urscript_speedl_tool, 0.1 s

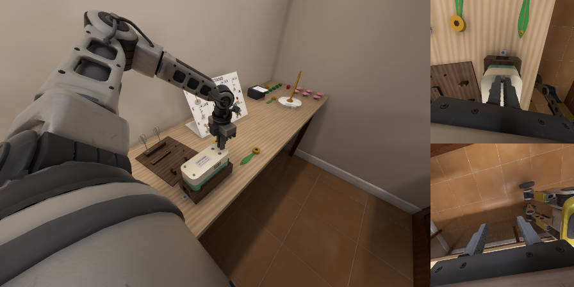R 346 207 -22, 0 100 0, -71 0 -71, 60. L 24 402 432, 0 100 0, 57 0 -82, 7. Base. Head 45 42. Camera 552, 0 67 74, 100 0 0

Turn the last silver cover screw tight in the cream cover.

speedl(in_tool([0.000, 0.000, 0.000, 0.00, 0.00, 0.00]), a=5) # right
rq_move(116) # right
speedl(in_tool([0.000, 0.000, 0.000, 0.00, 0.00, -0.03]), a=5) # left
rq_move(203) # left
set_base([0.000, 0.000, 0.00])
set_head([0.00, 0.00])
